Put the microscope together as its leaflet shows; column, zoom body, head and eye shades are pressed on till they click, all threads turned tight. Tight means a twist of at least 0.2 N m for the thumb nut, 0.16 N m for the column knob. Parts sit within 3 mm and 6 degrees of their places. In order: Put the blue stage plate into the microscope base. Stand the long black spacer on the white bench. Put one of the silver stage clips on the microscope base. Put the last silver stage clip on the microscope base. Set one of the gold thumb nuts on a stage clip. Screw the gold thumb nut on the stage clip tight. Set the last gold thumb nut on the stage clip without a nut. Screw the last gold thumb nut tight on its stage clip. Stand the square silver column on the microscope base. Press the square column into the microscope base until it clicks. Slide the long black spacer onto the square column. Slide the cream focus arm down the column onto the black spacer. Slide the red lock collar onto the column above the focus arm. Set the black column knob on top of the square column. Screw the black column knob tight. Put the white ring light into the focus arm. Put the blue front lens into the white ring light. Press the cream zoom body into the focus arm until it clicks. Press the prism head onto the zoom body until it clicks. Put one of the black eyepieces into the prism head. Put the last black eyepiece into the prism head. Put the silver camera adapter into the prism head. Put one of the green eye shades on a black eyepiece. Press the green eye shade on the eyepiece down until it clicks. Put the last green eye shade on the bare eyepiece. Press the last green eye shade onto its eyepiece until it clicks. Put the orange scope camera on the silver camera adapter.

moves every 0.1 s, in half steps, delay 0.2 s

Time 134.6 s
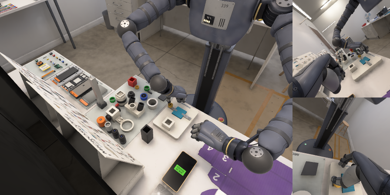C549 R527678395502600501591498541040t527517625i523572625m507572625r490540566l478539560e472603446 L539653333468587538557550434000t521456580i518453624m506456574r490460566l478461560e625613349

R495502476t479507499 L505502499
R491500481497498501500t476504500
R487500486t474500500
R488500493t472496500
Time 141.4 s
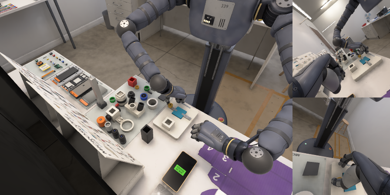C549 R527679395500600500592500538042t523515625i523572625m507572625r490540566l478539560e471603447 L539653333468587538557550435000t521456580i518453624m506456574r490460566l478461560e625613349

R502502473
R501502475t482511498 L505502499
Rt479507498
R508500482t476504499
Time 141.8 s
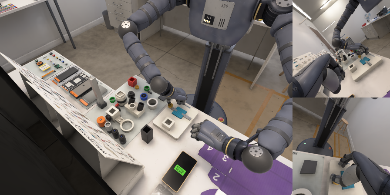C549 R526679393499600501593500538035t532522624i523572625m507572625r490540566l478539560e473603445 L539653334468587538557550434000t521456580i518453624m506456574r490460566l478461560e625613349

Rt474502499e513498482
Rt471500499
Rt470498499
Rt469492500
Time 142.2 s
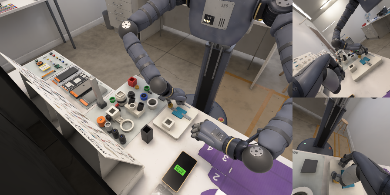C549 R526679393500600502593500537028t532529623i523572625m507572625r490540566l478539560e473603445 L539652334468587538557550434000t521456580i518453624m506456574r490460566l478461560e625613349

R494506490t480486500 L501504498
R490502501t505492502
R482500508t514496502 L499498509
R480500514t515498502 L499498509
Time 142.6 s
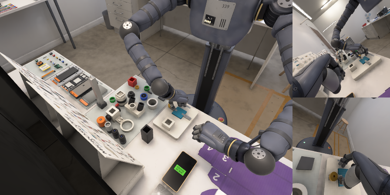C549 R527679389500600500592500539031t500526622i523572625m507572625r490540566l478539560e474603443 L540653332467586538557550435000t521456580i518453624m506456574r490460566l478461560e626613349

R484502516
R491502523t509501501 L503502502
R498502527t509502501
R510500527t509504500 L504498505
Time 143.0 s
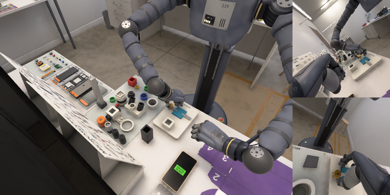C549 R523679391500600500592500539038t509519624i523572625m507572625r490540566l478539560e472603445 L539653333467587538557550435000t521456580i518453624m506456574r490460566l478461560e625613349

R519500523t507507500
R524500514t503508499
R526502503t500507499
R524502495t497506499
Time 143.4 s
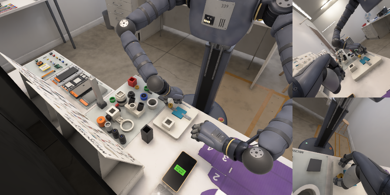C549 R523679395500600500592500539039t520518625i523572625m507572625r490540566l478539560e470603448 L539653333468587538557550435000t521456580i518453624m506456574r490460566l478461560e625613349

R521500487t494506500e517500475
R515500479t492504500
R506500474t489501500
R496502475t487496500
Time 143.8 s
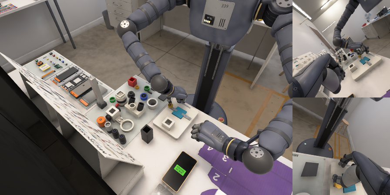C549 R527679395500600501592500539033t525524624i523572625m507572625r490540566l478539560e472603447 L539653333468587538557550435000t521456580i518453624m506456574r490460566l478461560e625613349

R485504478t487491501
R477506489t491487502
R473504498t495486502
R476502509t500487501
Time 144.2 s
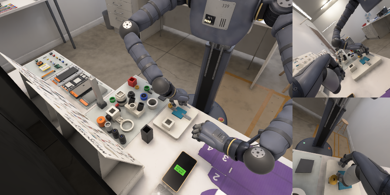C549 R528679390500600500592500539024t513533622i523572625m507572625r490540566l478539560e474603444 L540653333467587538557550435000t521456580i518453624m506456574r490460566l478461560e625613349

R481502517t503491501
R491502523t505495501
R500500523t506499501
R508500521t505502500
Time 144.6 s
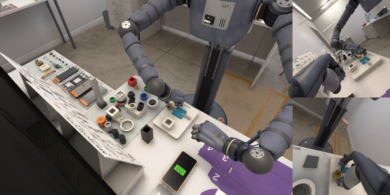C549 R523679391500600500592500539040t508517624i523572625m507572625r490540566l478539560e472603446 L539653333468587538557550435000t521456580i518453624m506456574r490460566l478461560e625613349

R515500518t505505500
R522500513t504508500
R526500506t502510499
R527500497t500512499e512498479
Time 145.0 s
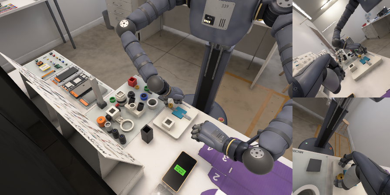C549 R523679395500600500592500539045t515512625i523572625m507572625r490540566l478539560e470603448 L539653333468587538557550435000t521456580i518453624m506456574r490460566l478461560e625613349

R524500486t497514498e518500473
R518500478t493513498
R512500475t490511498
R504500473t486511499
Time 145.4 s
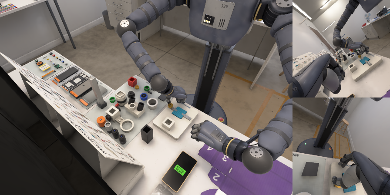C549 R527680395500600501592500538040t525517625i523572625m507572625r490540566l478539560e471602447 L539653333468587538557550434000t521456580i518453624m506456574r490460566l478461560e625613349

R497500473t482510499
R493500473t479508499 L505502499
R485500475t476504499
R476500481t473500500
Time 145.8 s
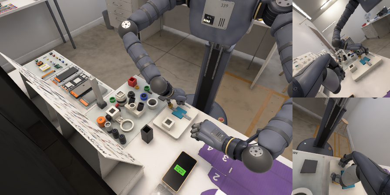C549 R526680393500600501593500538032t532525623i523572625m507572625r490540566l478539560e473603445 L539652334468587538557550434000t521456580i518453624m506456574r490460566l478461560e625613349

R469502489t471494500
R477500489t470490500
Rt475494497
Rt498495500
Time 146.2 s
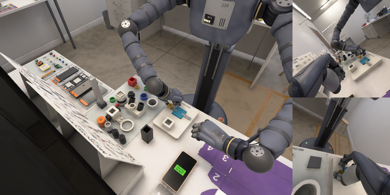C549 R520680392500600501593500538029t521529624i523572625m507572625r490540566l478539560e472603447 L539652334468587538557550434000t521456580i518453624m506456574r490460566l478461560e625613349

Rt512496502 L503498506
R499500506t515498502 L499500506
R498502503t510500501
R499502502 L501502503
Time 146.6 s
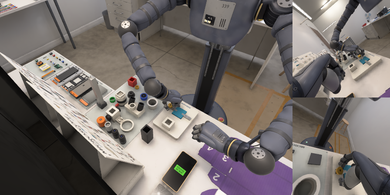C549 R520680390500600500592500539035t504522623i523572625m507572625r490540566l478539560e472603446 L540653333467587538557550435000t521456580i518453624m506456574r490460566l478461560e625613349

R499502502
R501502503 L505500503
hold
L502500504
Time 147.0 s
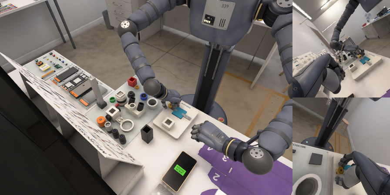C549 R519680390500600500592500539035t514522624i523572625m507572625r490540566l478539560e472603446 L539653333468587538557550435000t521456580i518453624m506456574r490460566l478461560e625613349

hold
R506500510 L502500504
R516498523
R522498529e494496506
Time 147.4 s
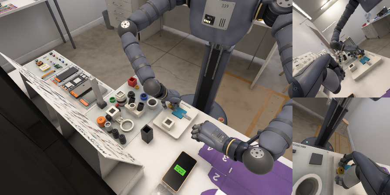C549 R519680390500600500592500539035t514522624i523572625m507572625r490540566l478539560e472603446 L539653333468587538557550435000t521456580i518453624m506456574r490460566l478461560e625613349

R523498525
R526500515t501502500
R528502507t501505500
R528500500t500507500
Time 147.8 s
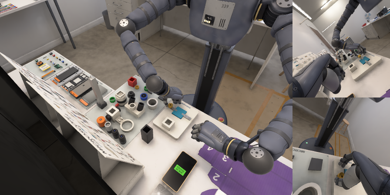C549 R522679395500600500592500539040t514517624i523572625m507572625r490540566l478539560e470602448 L539653333468587538557550435000t521456580i518453624m506456574r490460566l478461560e625613349

R526500492t497509499
R522500483t494510499
R514502476t491509499
R506502474t488510499
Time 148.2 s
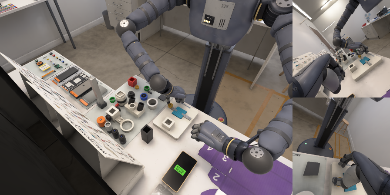C549 R526679396500600500592500538040t522517625i523572625m507572625r490540566l478539560e471603447 L539653333468587538557550435000t521456580i518453624m506456574r490460566l478461560e625613349

R500502472t486509499
R494502475t482507499
R492502479t478504499
R487502486t476500499
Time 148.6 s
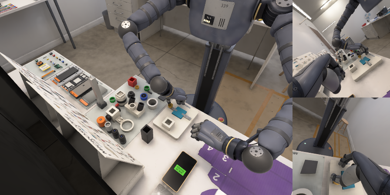C549 R526679393499600501593500537033t531524624i523572625m507572625r490540566l478539560e473603445 L539652334468587538557550434000t521456580i518453624m506456574r490460566l478461560e625613349

R486502492t473496500 L504504498
R488500500t471492500e499494497 L503504499
R495500504t471490499e497492501
R504500505t472490498 L503502499
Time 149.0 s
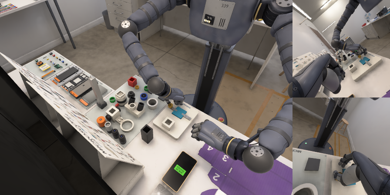C549 R523680393500600501593500538025t527532622i523572625m507572625r490540566l478539560e472604447 L539652334468587538557550434000t521456580i518453624m506456574r490460566l478461560e625613349

R517500507t477494497
R524500510t486501497
R530500508t496506498
R531498502t501512499
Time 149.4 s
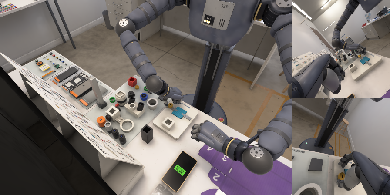C549 R522680395500600500592500538043t501514623i523572625m507572625r490540566l478539560e470602448 L539653333468587538557550435000t521456580i518453624m506456574r490460566l478461560e625613349

R528498496t505517500
R524500491t510521501
R514500487t516519502
R502502485t517513501
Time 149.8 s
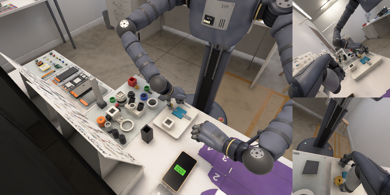C549 R526680394500600500592500539046t494511621i523572625m507572625r490540566l478539560e471603447 L539653333468587538557550435000t521456580i518453624m506456574r490460566l478461560e625613349

R490502485t514507501
R481502489t512502501
R475502492t511497502
R468504500t510491503
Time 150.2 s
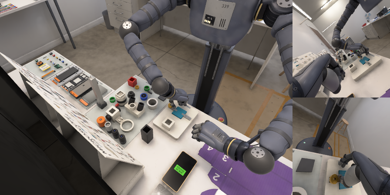C549 R528679391500600500592500539025t509532622i523572625m507572625r490540566l478539560e474603444 L539653333467587538557550435000t521456580i518453624m506456574r490460566l478461560e625613349

R460506514t510487503
R461506519t511486502
Rt512490501
R496500507t501496500
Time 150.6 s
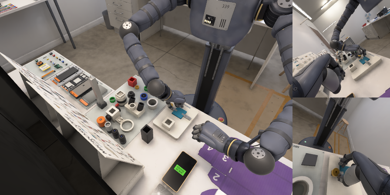C549 R522679389500600500592500539029t511528624i523572625m507572625r490540566l478539560e473603445 L540653333467586538557550435000t521456580i518453624m506456574r490460566l478461560e626613349

Rt494500500
hold
Rt495502499
hold
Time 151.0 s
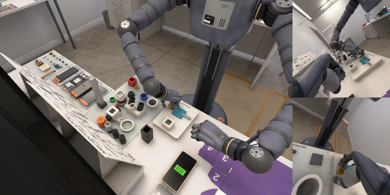C549 R519680391500600500592500539037t520520625i523572625m507572625r490540566l478539560e472603447 L539653333468587538557550435000t521456580i518453624m506456574r490460566l478461560e625613349

R502500501t499500500
hold
hold
hold
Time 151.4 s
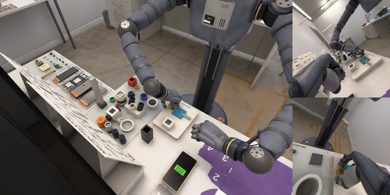C549 R519680391500600500592500539036t515521624i523572625m507572625r490540566l478539560e472603446 L539653333468587538557550435000t521456580i518453624m506456574r490460566l478461560e625613349

hold
Rt500504500i500498500m500496500
Rt500505500i500497500m500495500
Rt500505500
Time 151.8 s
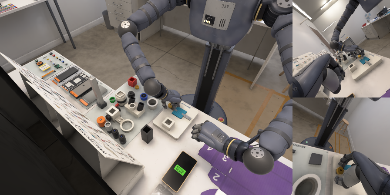C549 R520680390500600500592500539036t515521624i523572625m507572625r490540566l478539560e472603446 L539653333468587538557550435000t521456580i518453624m506456574r490460566l478461560e625613349

Rt500505500i500497500m500495500
Rt500504500i500497500m500495500
Rt500504500i500497501m500495500
Rt500504500i500497501m499500500
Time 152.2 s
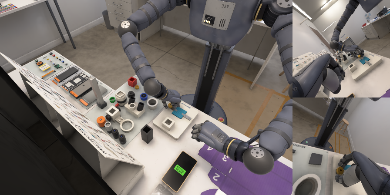C549 R520680390500600500592500539026t515527624i523569625m507567625r490540566l478539560e472603446 L539653333468587538557550435000t521456580i518453624m506456574r490460566l478461560e625613349

Rt500499500i500496500
Ri500494500
Ri500494500
Rt500507499i500497499m500497499
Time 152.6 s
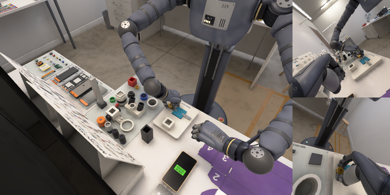C549 R520680390500600500592500539021t515529625i523565626m506565626r490540566l478539560e472603446 L539653333468587538557550435000t521456580i518453624m506456574r490460566l478461560e625613349

Rt501518495i499493497m500492497r500501498l501501498
Rt502521493i498492496m500491496r500500497
Rt502521493i498490496m500490496r500500497l501501497
Rt502524491i498488496m500488495r500500497
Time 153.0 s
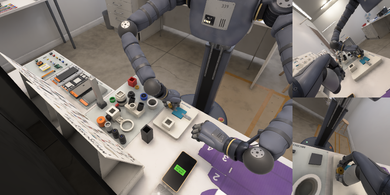C549 R520680390500600500592500539018t515530624i524562625m506564625r490540565l479539559e472603446 L539653333467587538557550435000t521456580i518453624m506456574r490460566l478461560e625613349

Rt503527489i498486495m500486494r500500497l500500498
Rr500500497l500500498
Rr500500497l500500498
Rt502527489l500501498
Rr500501497l500501498
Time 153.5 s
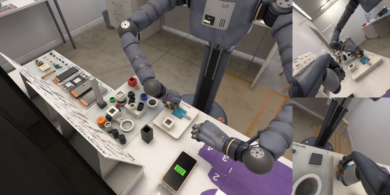C549 R519680390500600500592500539016t516532624i524562625m507564625r490540561l479540555e472604446 L539653333468587538557550435000t521456580i518453624m506456574r490460566l478461560e625613349

R505498503
Rl500501498
Rt503529488r500501499
Rt503533485i497484494m498484493
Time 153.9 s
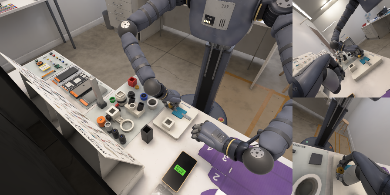C549 R519680390500600500592500539016t516531624i524561625m507564625r490541557l478541553e472603446 L539653333468587538557550435000t521456580i518453624m506456574r490460566l478461560e625613349

Rt504536482i497482493m498482491r499501499
R503498502500524500500t504538481m499481491r499501499l500500499e493496508
R505500503500566500500m500482491
R505500503500598500500i496482492e461494567
R505498503498608499500t504534484i496484494m499484493
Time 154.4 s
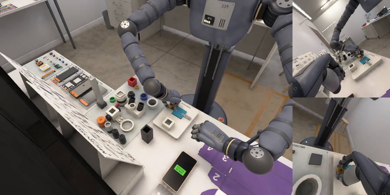C549 R519680390500600500594500533015t516532624i524561625m505563624r490542556l478542551e471603447 L539653333468587538557550435000t521456580i518453624m506456574r490460566l478461560e625613349

R504498498498586499500t508538480i497484493m499481491r500501500
R505498496498544499500
hold
Rm501483492
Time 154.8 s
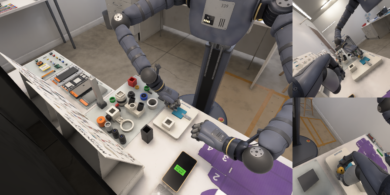C549 R520680391500600500594500466015t512532624i523561625m504563624r490543556l478542551e463600461 L539653333468587538557550435000t521456580i518453624m506456574r490460566l478461560e625613349

hold
R505498499500512500500e501488491
R504498498500532500500
R504498498499544502500e494466494
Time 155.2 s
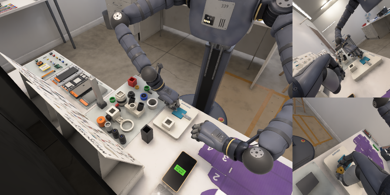C549 R520680391500600500592500461014t515532624i524561625m503561624r490543556l478542551e462600462 L539653333468587538557550435000t521456580i518453624m506456574r490460566l478461560e625613349

R504498498499550502500 Le480494498
R504498498500546500500t505537481i496481492m502485492e499480495
R505498496500528500500
hold
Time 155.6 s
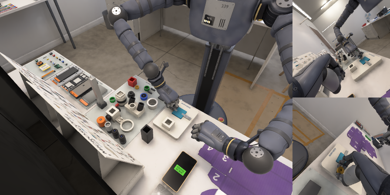C549 R520680391500600500577500437014t515532624i524561625m503561624r490543556l478542551e461592461 L539653333468587538557550435000t521456580i518453624m506456574r490460566l478461560e625613348

Ri496483493m501482491
hold
Rt508528489i497488495m500486494
Rt503509498i499497499m499496499
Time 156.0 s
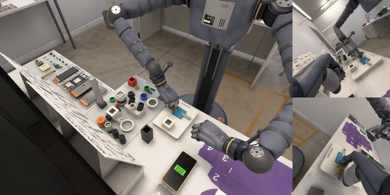C549 R520680391501600501569500428014t511532623i524560625m505563624r490543556l478542551e460592462 L539653333468587538557550435000t521456580i518453624m506456574r490460566l478461560e626612348

Rt501500500i500501500m499501500
Rt501499500i500503500m500503500
Rt500498499i500504500m500504500
Rt500497499i500505500m500505500
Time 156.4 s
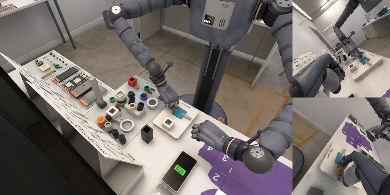C549 R520680391501600501569500428017t510530624i524560625m505563625r490543556l478542551e460592462 L539653333468587538557550435000t521456580i518453624m506456574r490460566l478461560e626612348

R501500503499500502500t502497500i500506501r500500503l500499501
R502502504t504497501m501501501r500498506l501498505
R502502504499496502500t503499501r501496505l501499504
R502502504499478502500i499500500r500498505l501499506e505510491
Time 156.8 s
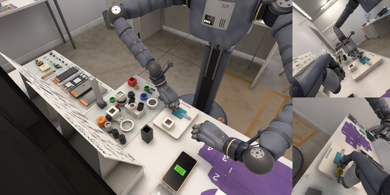C549 R520679390500600500569500428027t511525623i525566625m505569625r490543557l478541551e460592462 L539653333468587538557550435000t521456580i518453624m506456574r490460566l478461560e626612348

R502502504500460500500t501501500i499500500r500501503e506530497
R504502505500450500500r500501503l500499504e511554502
R504502505500446500500r500500502l500500502e516566500
R501502505500428500500e525562480
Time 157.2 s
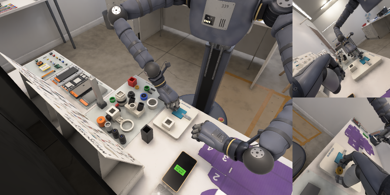C549 R520680390500600500579500439029t514524624i524568626m506568626r490541563l479539557e461594462 L539653333467587538557550435000t521456580i518453624m506456574r490460566l478461560e626612348

R501502505500406500500r500499501
R502500504500394500500
R502500501500396500500t500503500i500496500m500497500
R502500501500432500500t500505500i500494500m500495500
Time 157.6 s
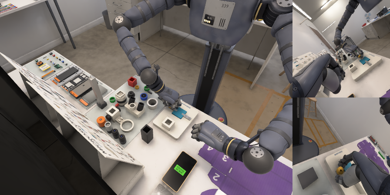C549 R520680391500600500599500486028t515525624i524568626m506568625r490540565l478539559e465605459 L539653333468587538557550435000t521456580i518453624m506456574r490460566l478461560e625612348

Rt500505500i500494500m500495500
R500502504501494503500t500499500i500494500m500495500
Rt500499500i500494500m500495500
R502502501499500502500t501506499i500497499m500497499
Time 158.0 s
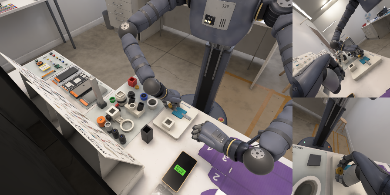C549 R520679390501600500594499535021t515527625i524563626m506564626r490540566l478539559e471606449 L539653333467587538557550435000t521456580i518453624m506456574r490460566l478461560e625612348

Rt502523493i498490496m500491495r500500498l501500498
Rt504537485i497484493m499485492r500500497
Rt504541481i496480491m499481490r500500497l501500497
Ri496479491m499480490r500500497
